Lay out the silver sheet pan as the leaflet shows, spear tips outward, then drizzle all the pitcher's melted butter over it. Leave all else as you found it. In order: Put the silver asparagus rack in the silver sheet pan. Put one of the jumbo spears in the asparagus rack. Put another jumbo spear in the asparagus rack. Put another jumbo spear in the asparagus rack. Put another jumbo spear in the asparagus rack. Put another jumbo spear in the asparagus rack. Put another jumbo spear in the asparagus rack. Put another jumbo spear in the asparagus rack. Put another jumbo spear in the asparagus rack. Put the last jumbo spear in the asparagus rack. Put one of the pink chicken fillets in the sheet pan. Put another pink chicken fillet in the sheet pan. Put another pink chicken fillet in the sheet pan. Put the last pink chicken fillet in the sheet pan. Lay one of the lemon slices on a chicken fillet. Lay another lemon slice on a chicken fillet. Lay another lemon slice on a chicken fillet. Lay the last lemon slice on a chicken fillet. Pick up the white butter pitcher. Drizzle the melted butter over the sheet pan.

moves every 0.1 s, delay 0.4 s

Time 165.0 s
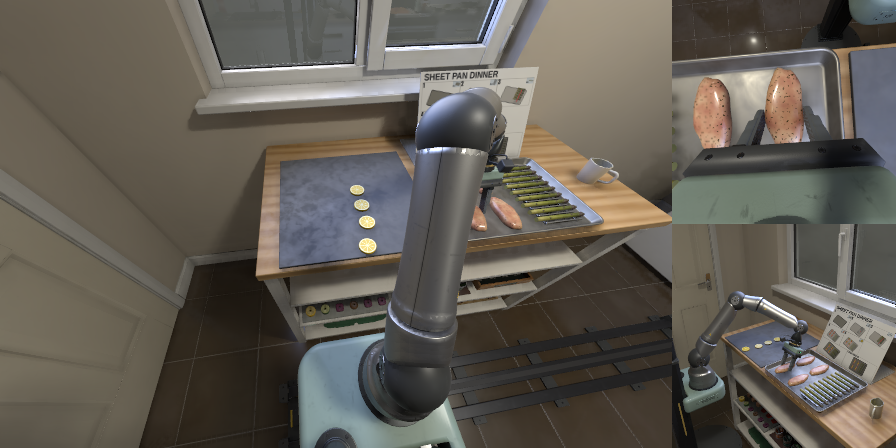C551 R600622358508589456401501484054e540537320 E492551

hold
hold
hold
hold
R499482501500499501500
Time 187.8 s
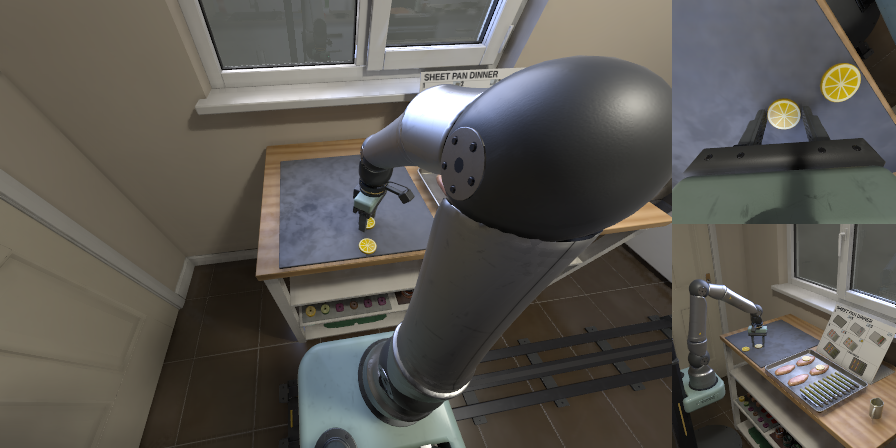C551 R521624352500600500449500414051e529516276 E492551

hold
R500500500500500500497
hold
R500500500500500500497
hold
R500500500500500500497
R501491500
R502474500
R511464501500500500497
R525465503
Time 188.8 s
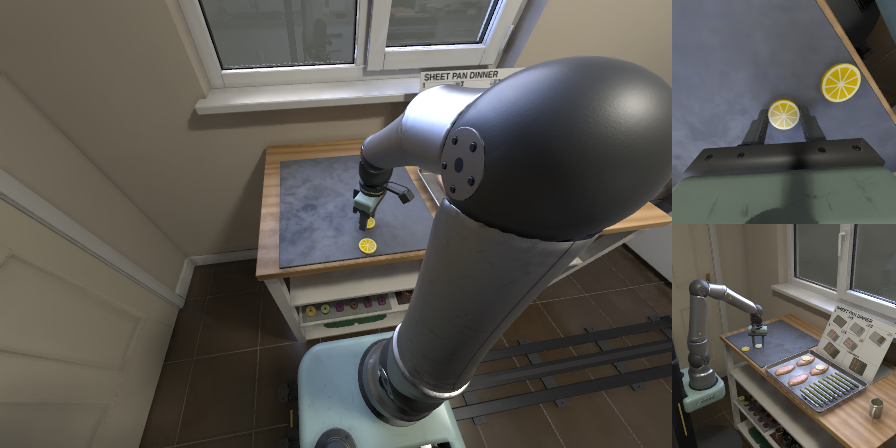C551 R521624352500600500449500414045e529516276 E492551

R538474505
R547484505
R550493505
R551498505
R552500506
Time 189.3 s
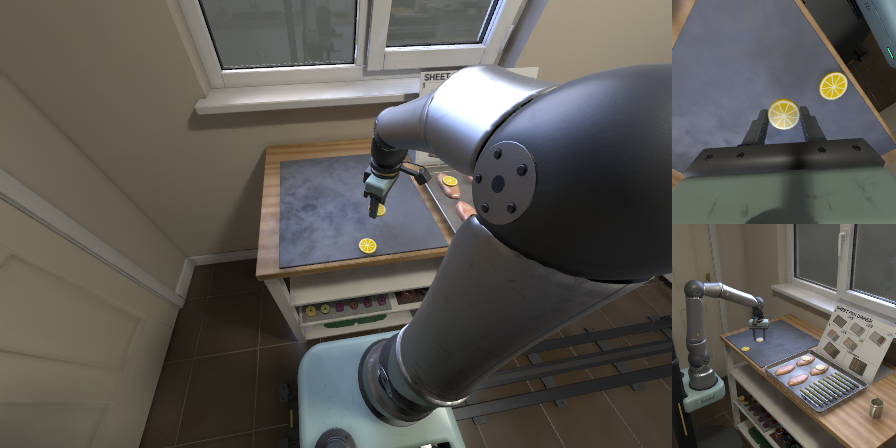C551 R529609353500600500449500414044e531516270 E492551

R552500505
R551500505
R551500505
R552500505
R552499505
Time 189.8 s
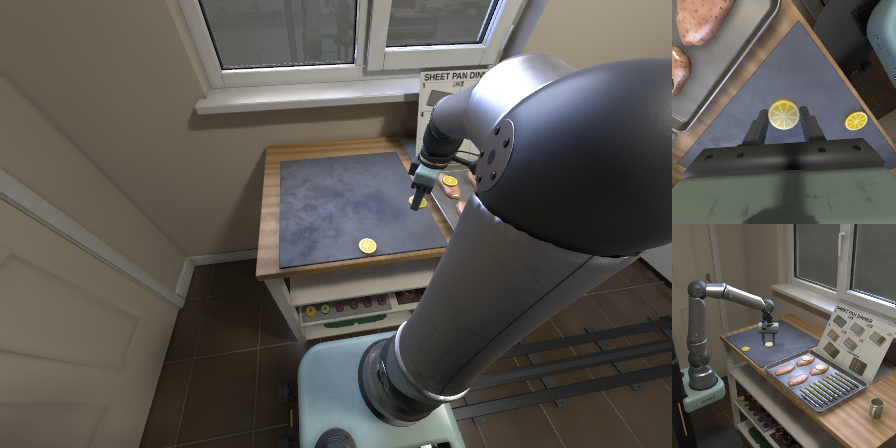C551 R557606356500600499449499414044e534516273 E492551

R552500506
R551500505
R551501505
R552502505
R552505506
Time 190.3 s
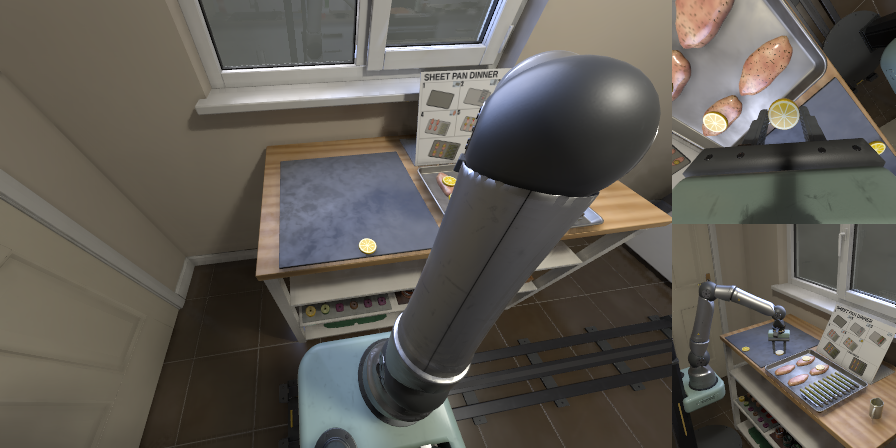C551 R586606358500600499449499414044e537519286 E492551

R551508505
R545511504
R536514504
R523512503
R510506501
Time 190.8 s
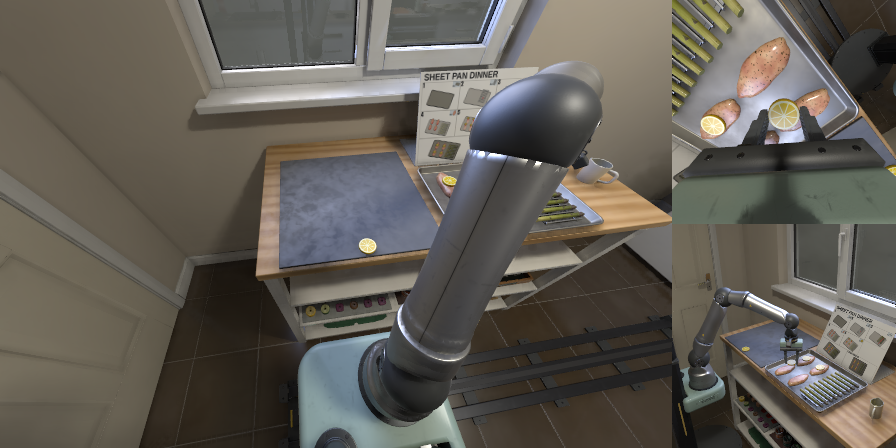C551 R614607361500600499449499414044e548526301 E492551

hold
hold
hold
R500510500
R499519500
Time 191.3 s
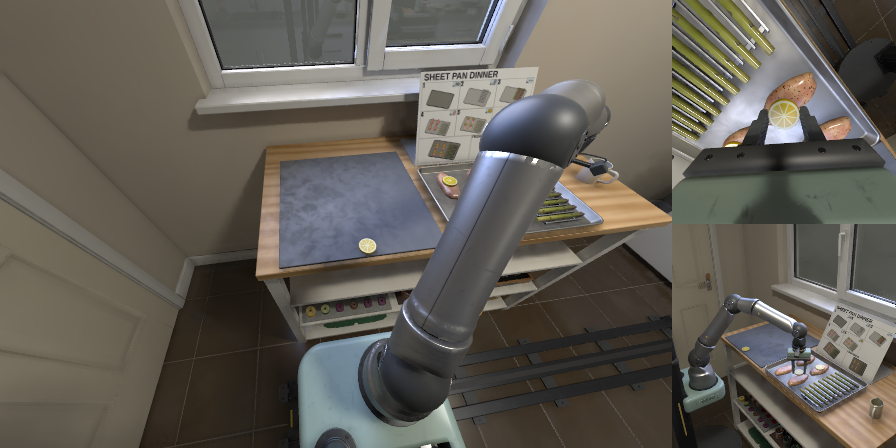C551 R628612363500600499449499414044e558533310 E492551

R499518500
R500511500
R500505500
R500502500500500500518
hold
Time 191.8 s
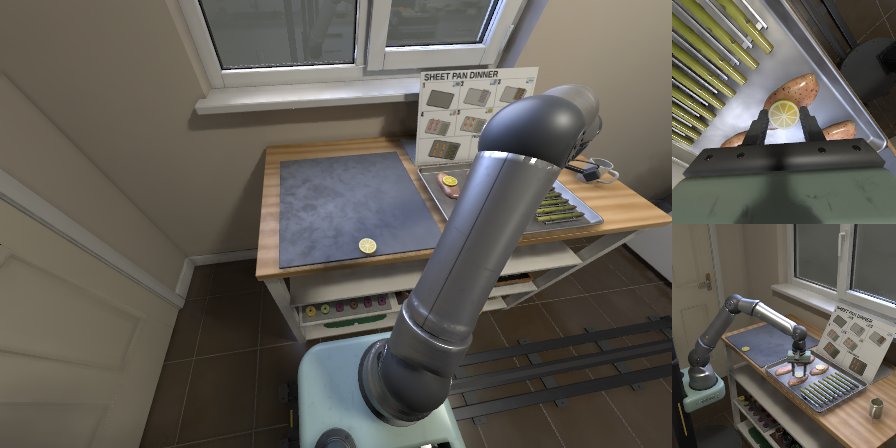C551 R628618363500600499449499414044e558534311 E492551

hold
hold
hold
hold
R498482500
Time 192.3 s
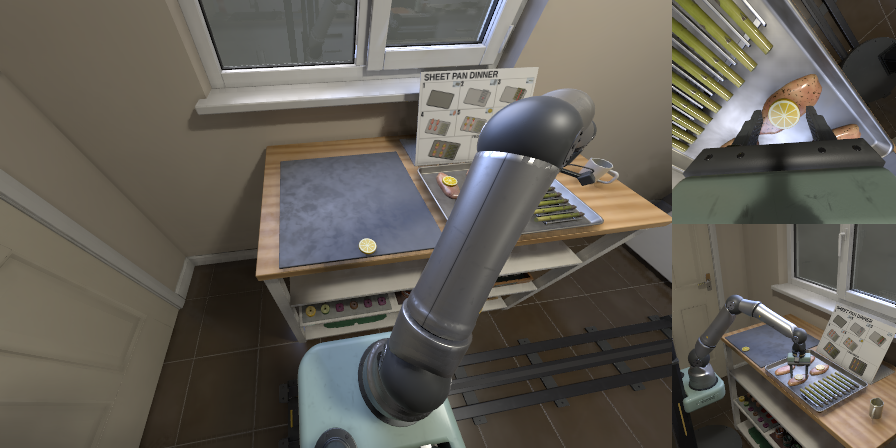C551 R628620363500600499449500414062e558535311 E492551

R493466498
R479465493
R464474489500500500504
R453484486
R450493485
R449498485
R449499485
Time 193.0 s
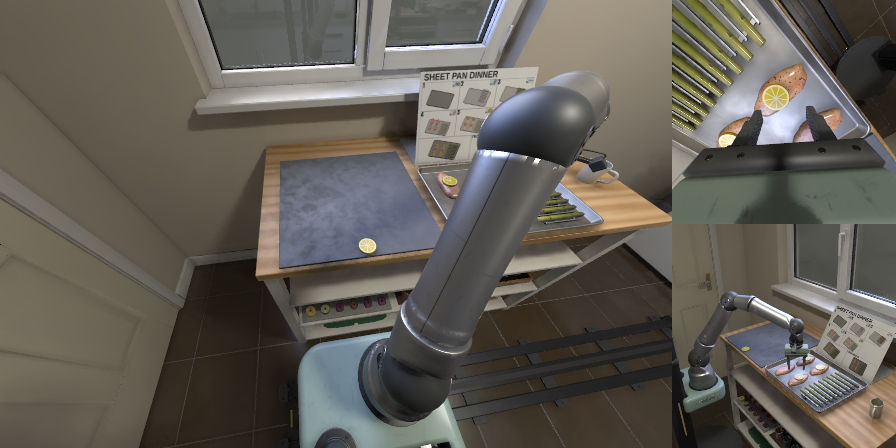C551 R621608361501600500449500414062e554530306 E492551

R449500485
R449500485
R448500484
R449500484
R449500485
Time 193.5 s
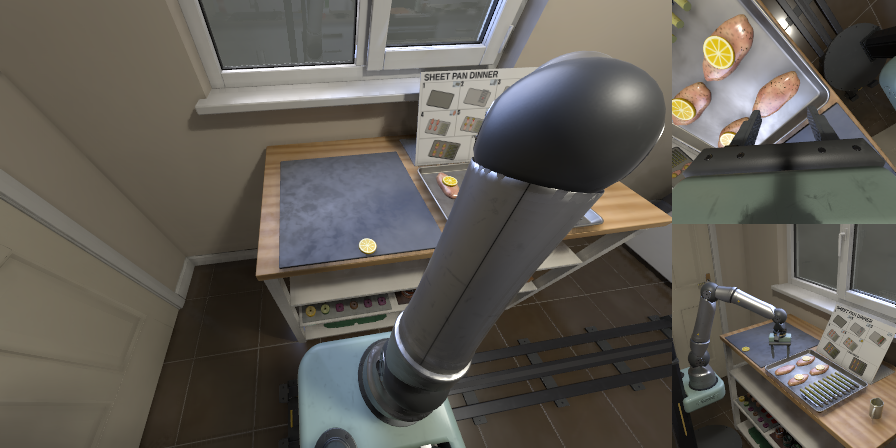C551 R594604353501600500448500414066e540519287 E492551

R449500485
R449500485
R449500485
R449501485
R450502484
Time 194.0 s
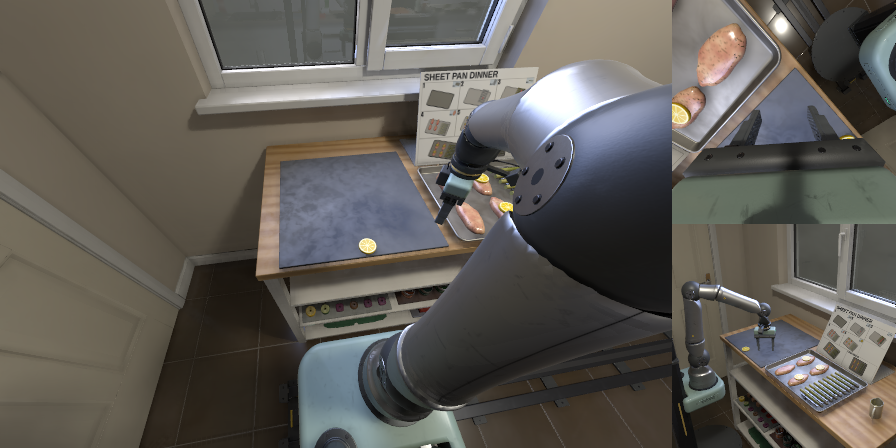C551 R565604344501600500449500414066e536515266 E492551

R450505484
R451508485
R458512488
R469513491
R484509495
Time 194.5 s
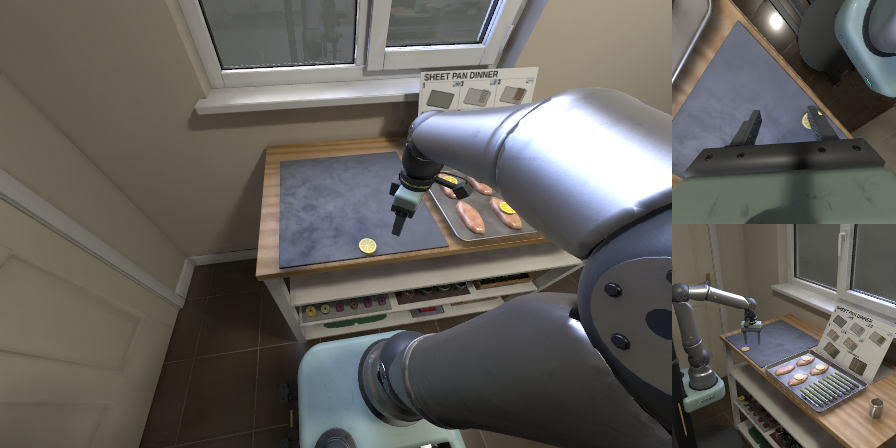C551 R537605335501600500448500414066e536516251 E492551

R495503499
hold
hold
R499512502
R498525503
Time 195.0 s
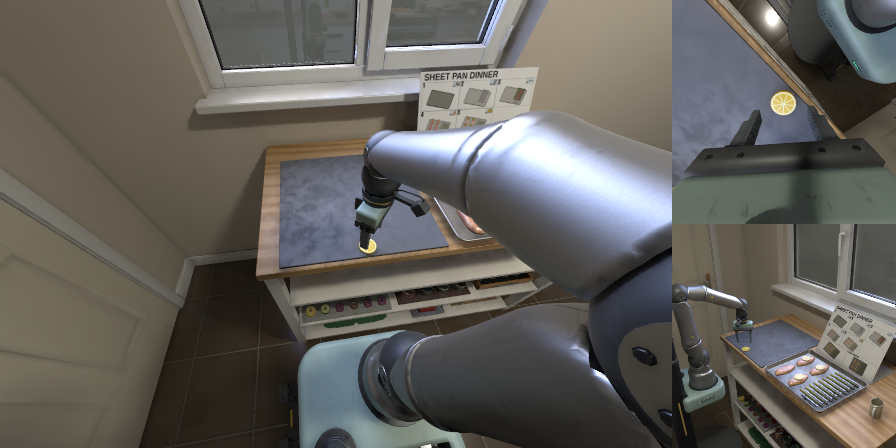C551 R521610330501600500449500414066e536516249 E492551

R499527502
R500522500
R500515500
R500510500
hold
hold
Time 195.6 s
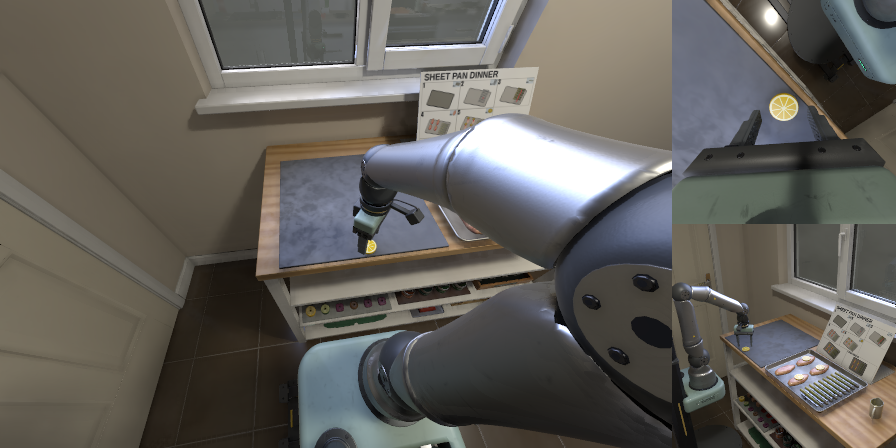C551 R520619331500600499449500414066e535515254 E492551

R500500500500500500497
hold
R500500500500500500497
hold
R500500500500500500497
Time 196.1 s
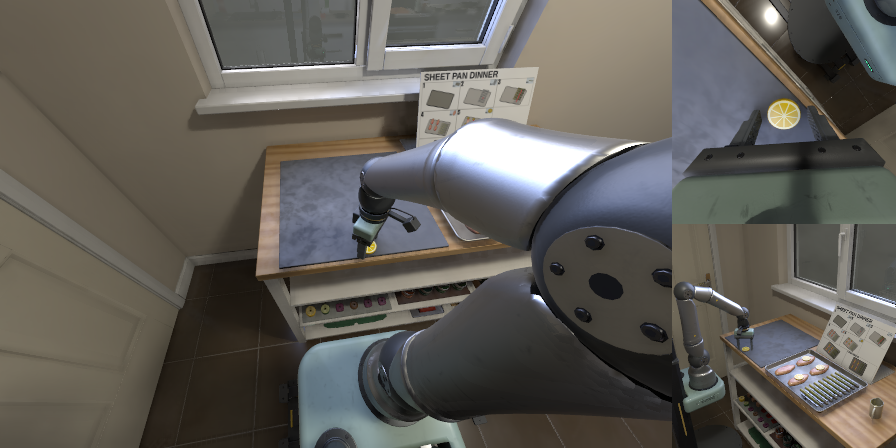C551 R520623331500600500449500414066e534515257 E492551

hold
R500500500500500500497
hold
R500500500500500500497
hold
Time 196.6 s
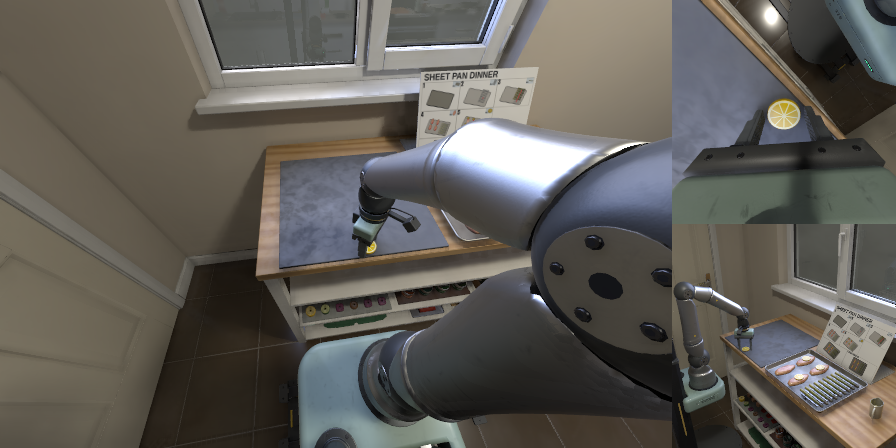C551 R520624331500600499448500414057e534515257 E492551

R500500500500500500497
hold
R500500500500500500497
hold
R500500500500500500497
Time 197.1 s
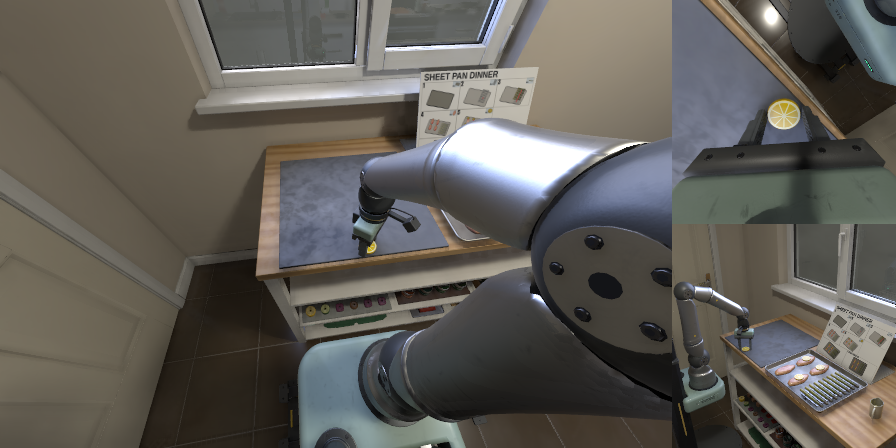C551 R520624331500600499448500414051e534515257 E492551

hold
R500500500500500500497
R500500500500500500497
R500500500500500500497
hold
R500500500500500500497
R500497500
R501483501
R505468502500500500497
R517464506
R531468511
R541479514
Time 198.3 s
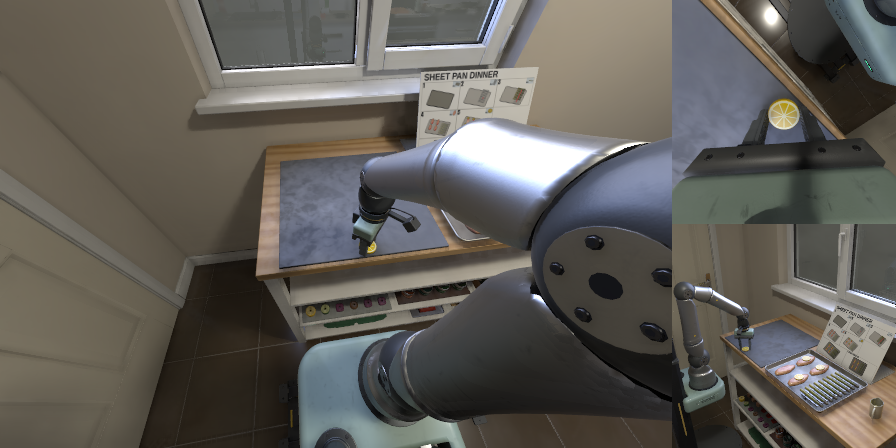C551 R520623331500600499448500414044e534515257 E492551

R546489515
R549496516
R550499517
R550500517
R549500517
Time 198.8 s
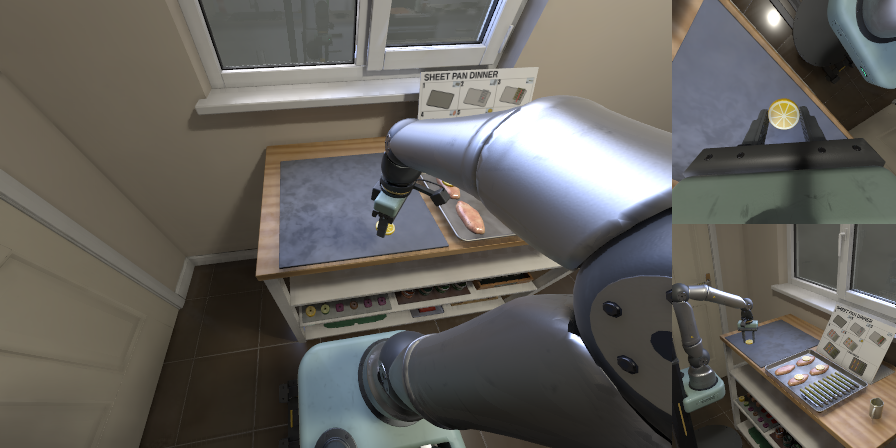C551 R532607335500600500448500414044e536515251 E492551

R549500517
R549500517
R549501516
R549503516
R549507517
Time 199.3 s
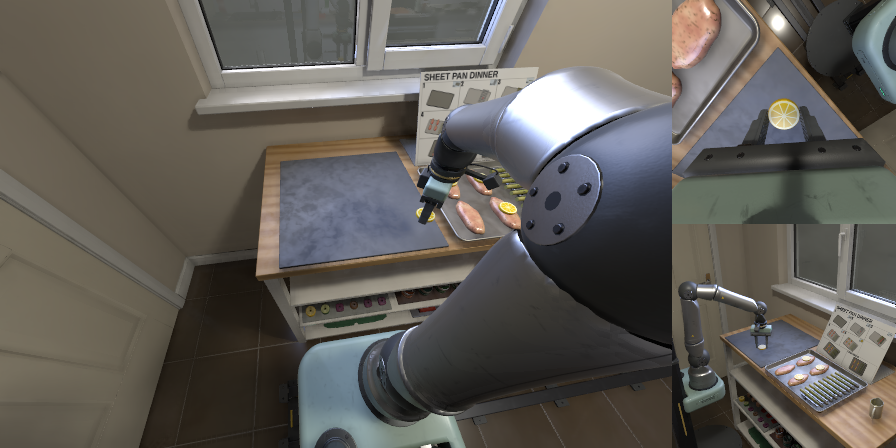C551 R559606345500600499448499414044e535515264 E492551

R547510516
R539513513
R529514510
R515509505
R504503501
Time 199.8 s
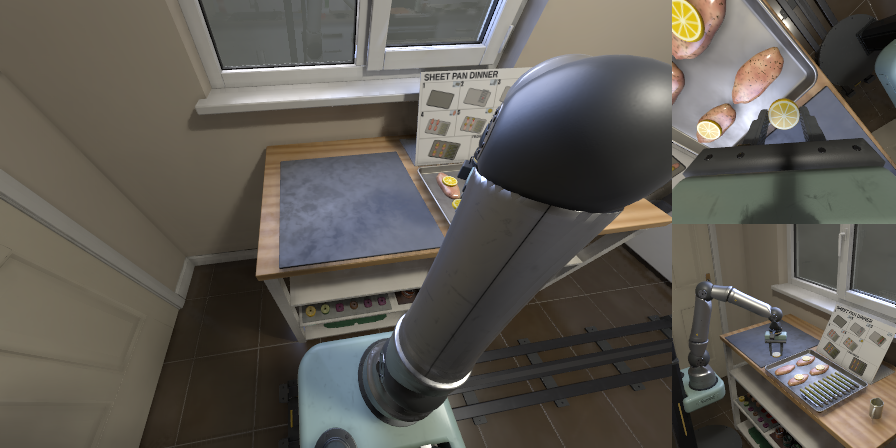C551 R587607354500600499448499414044e539518284 E492551

hold
hold
R499509501
R499519501
R500518501
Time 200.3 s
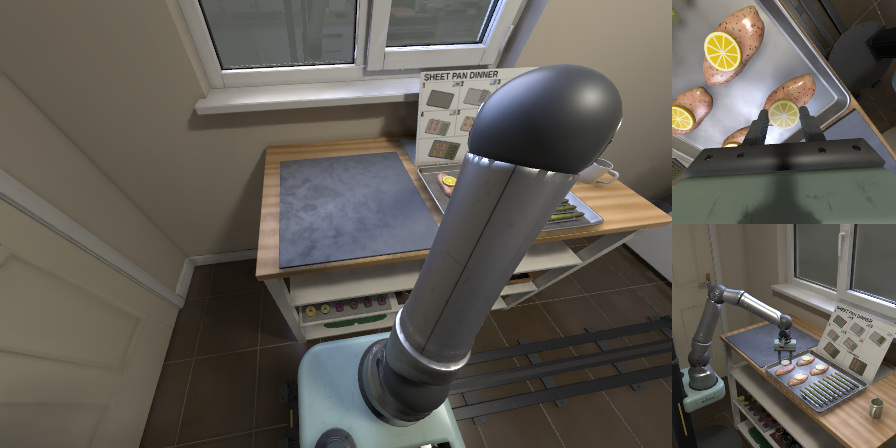C551 R600613358500600499449499414044e543522295 E492551

R500511500
hold
R500501500500500500518
hold
hold
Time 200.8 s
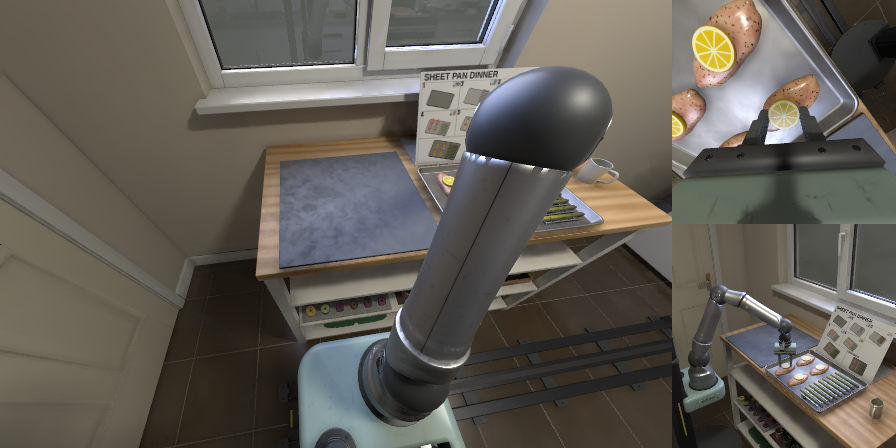C551 R599618358500600499448500414044e544523297 E492551

hold
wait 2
R500488500
R500476500
R500469500
R500469501
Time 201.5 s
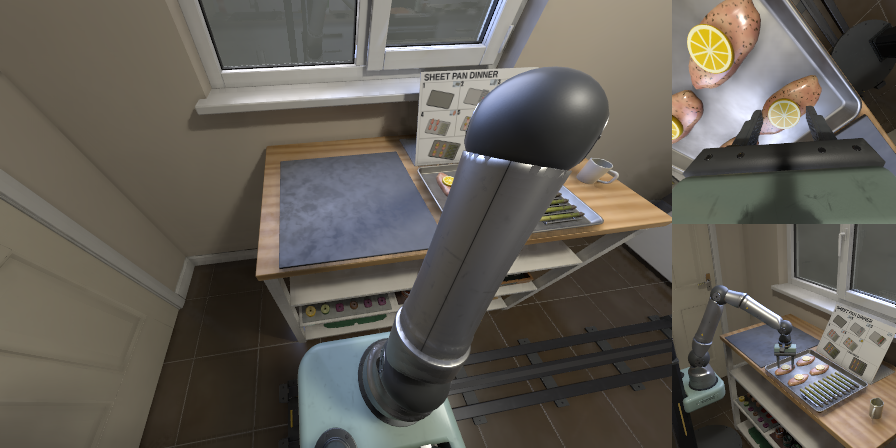C551 R599620358500600499448500414062e544524297 E492551

R499481500
hold
R500500500
hold
B500499500
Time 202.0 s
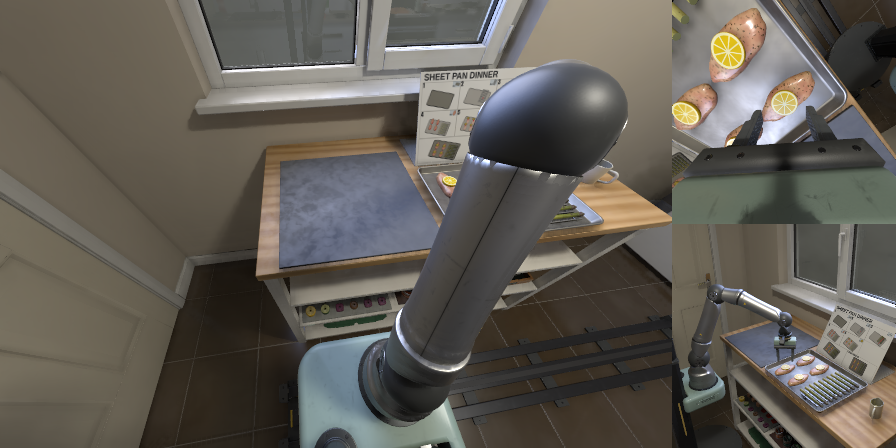C551 R599607359500600500448500414062e543522293 E492551

B500493500
B500482500
B500469500
B500457500
B500449499
B500442499
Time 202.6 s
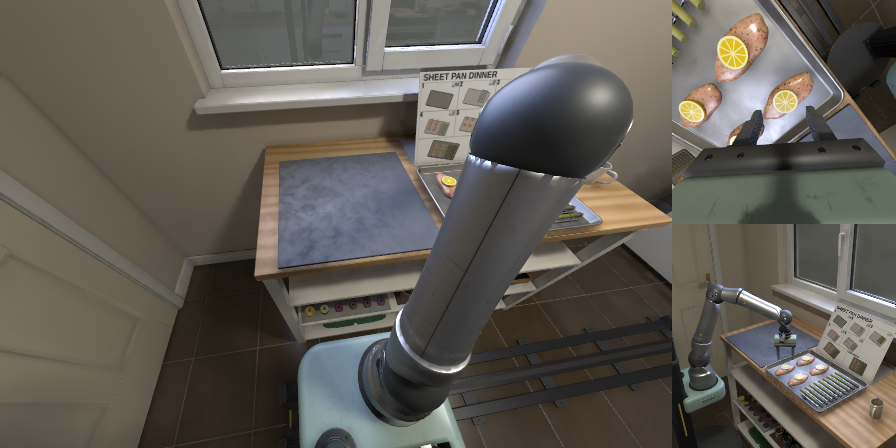C551 R599606358501600499448500414062e542522293 E492551

B500439500
B500438500
B500439500
B501444500
B501451499
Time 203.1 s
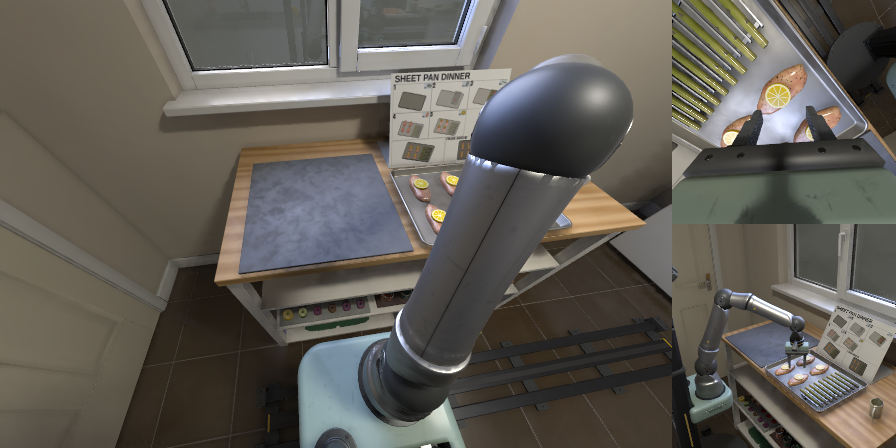C551 R599606358500600499448500414062e539522292 E492551

B500461499
B500471500
B500484500
hold
hold
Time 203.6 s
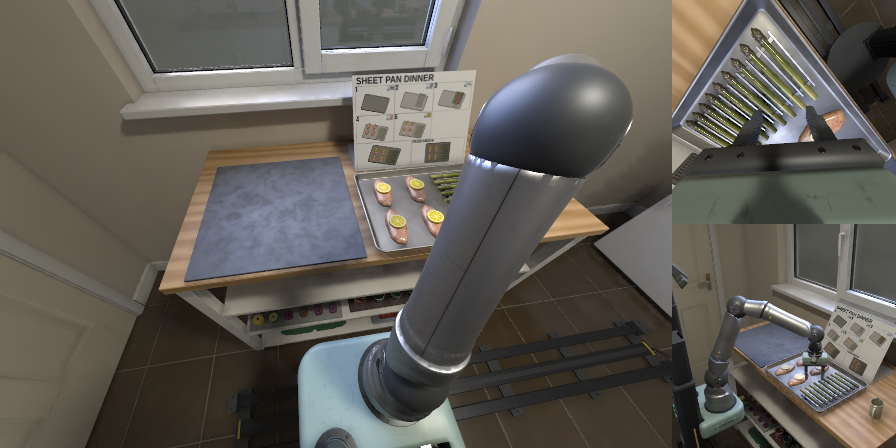C551 R599606358500600499448499414062e540522293 E492551

hold
hold
hold
R504486502
R510474505502501501500
